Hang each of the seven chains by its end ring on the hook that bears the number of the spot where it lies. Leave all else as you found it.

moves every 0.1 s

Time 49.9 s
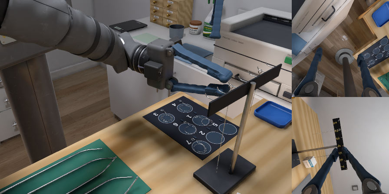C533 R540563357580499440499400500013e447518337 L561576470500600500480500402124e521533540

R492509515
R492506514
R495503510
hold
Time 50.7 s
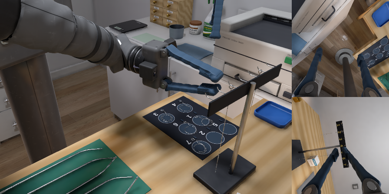C533 R537565361580499440499400500013e448522339 L561576470500600500480500402124e521533540

hold
hold
hold
hold
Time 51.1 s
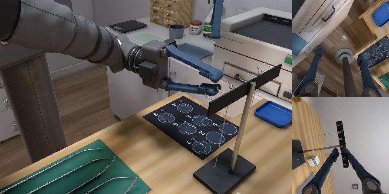C533 R537565361580499440499400500013e448522339 L561576470500600500480500402124e521533540

hold
hold
hold
hold
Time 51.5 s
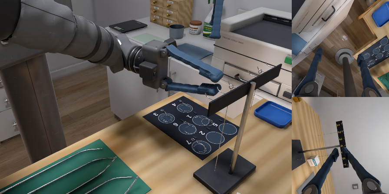C533 R537565361580499440499400500013e448522339 L561576470500600500480500402124e521533540

hold
hold
hold
hold
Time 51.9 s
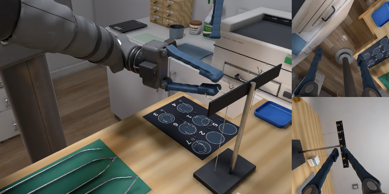C533 R537565361580499440499400500013e448522339 L561576470500600500480500402124e521533540

hold
hold
hold
hold
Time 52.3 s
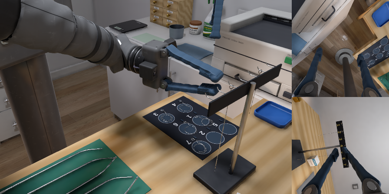C533 R537565361580499440499400500013e448522339 L561576470500600500480500402124e521533540

hold
hold
hold
hold
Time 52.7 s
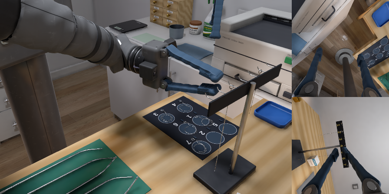C533 R537565361580499440499400500013e448522339 L561576470500600500480500402124e521533540

hold
hold
hold
hold
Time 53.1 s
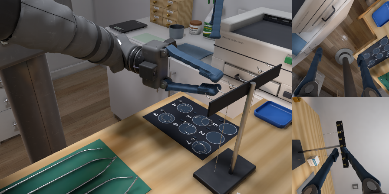C533 R537565361580499440499400500013e448522339 L561576470500600500480500402124e521533540

hold
hold
hold
hold
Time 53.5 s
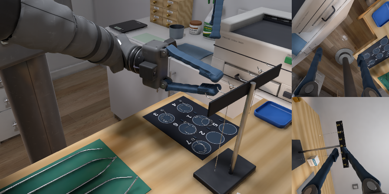C533 R537565361580499440499400500013e448522339 L561576470500600500480500402124e521533540

R499500500504501500493
R499501501508503499500
R497503503514506497500e501510500
R497504505518507496500
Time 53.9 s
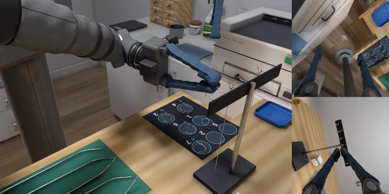C533 R537566361578505437497401489002e448523338 L561576470500600500480500402124e521533540

R496506507520508496500
R495507509520508496500
R495510511520509496500
R495512513520509496500
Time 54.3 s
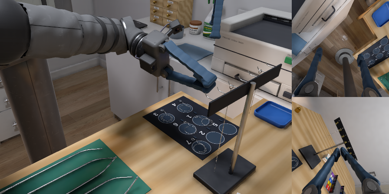C533 R535568365571518432491407465002e449530339 L561576470500600500480500402124e521533540

R496515514520509496500e506520509
R496517516520508495500e506518510
R497519517520508495500
R498521517521508496500
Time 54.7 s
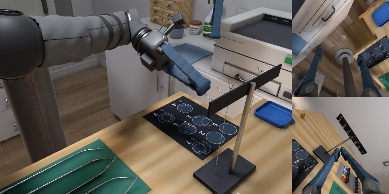C533 R533575370566532431482419445002e452537342 L561576470500600500480500402124e521533540

R499523515521509496500
R499524515521509496500
R500525514520509496500
R500526513520508496500
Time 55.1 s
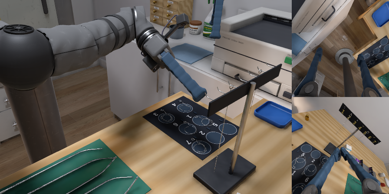C533 R533583375560546434471436429002e453544346 L561576470500600500480500402124e521533540

R500526511520508496500
R501526510521508495500
R501527509521508496500
R501527508521508496500
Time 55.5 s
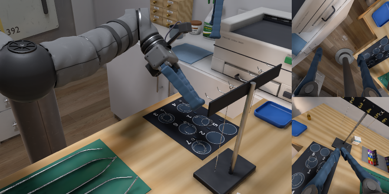C533 R533593379556559442461457419002e452550346 L561576470500600500480500402124e521533540

R502527507520508496500
R502527506520508496500
R502527504521508495500
R502528503521508495500
